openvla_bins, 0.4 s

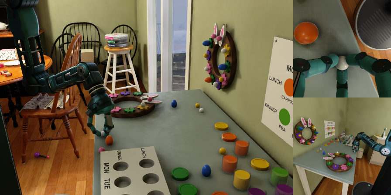R -166 133 1039, 2 93 37, -70 -25 67, 14, tips 0 -15 152, 13 8 152, -13 8 152. Base. Camera 521, -2 -93 -37

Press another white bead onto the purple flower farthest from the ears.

128 118 124 128 128 128 35 128 128 129 128 128 128 128 128 128 128 128 128
